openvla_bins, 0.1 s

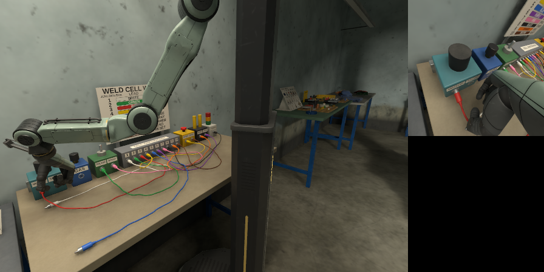R -583 208 754, -19 98 6, 19 -2 98, 12, tips 22 35 128, 23 79 130, 8 52 89, -13 48 80. Base. Camera 458, -3 -95 -30

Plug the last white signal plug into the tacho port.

131 129 128 133 108 122 26 128 128 128 128 128 128 128 128 128 128 128 128 128 128 128
